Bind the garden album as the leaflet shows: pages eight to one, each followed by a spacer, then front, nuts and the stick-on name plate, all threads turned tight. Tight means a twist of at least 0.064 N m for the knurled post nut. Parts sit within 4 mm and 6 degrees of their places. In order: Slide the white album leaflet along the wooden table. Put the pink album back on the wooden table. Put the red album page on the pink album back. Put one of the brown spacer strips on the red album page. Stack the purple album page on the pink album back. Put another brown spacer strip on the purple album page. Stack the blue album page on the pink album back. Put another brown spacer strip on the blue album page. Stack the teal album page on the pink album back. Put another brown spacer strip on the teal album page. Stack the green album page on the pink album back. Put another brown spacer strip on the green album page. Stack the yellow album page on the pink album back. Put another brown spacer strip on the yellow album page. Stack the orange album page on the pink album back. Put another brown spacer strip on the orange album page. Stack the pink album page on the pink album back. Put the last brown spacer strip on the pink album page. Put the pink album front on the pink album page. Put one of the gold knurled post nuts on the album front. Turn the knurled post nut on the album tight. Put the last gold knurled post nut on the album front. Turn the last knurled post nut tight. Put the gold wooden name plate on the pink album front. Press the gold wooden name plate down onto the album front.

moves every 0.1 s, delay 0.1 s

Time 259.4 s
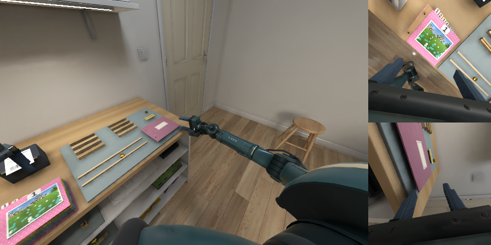C538 R494611398424521561484402513056e580590304 L393575282484599503519500598108e368520213

R496502500500501500500
R495501500
R495501501
R495501501500501500500
R496501501
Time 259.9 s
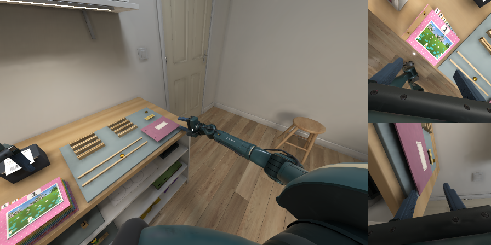C538 R492612398425521562484402513056e579589305 L393575282484599503519500598108e368520213

R498502501
R499505500
R500507499
R500506500
R500500500
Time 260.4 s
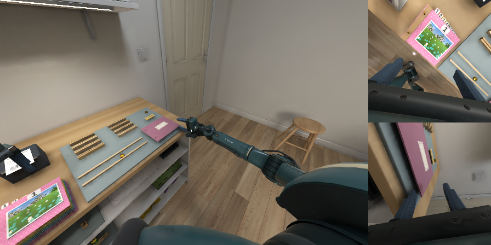C538 R491614398425520563484402513055e577591305 L393575282484599504519500598108e368520213

hold
hold
hold
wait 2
R496500503
R492500506
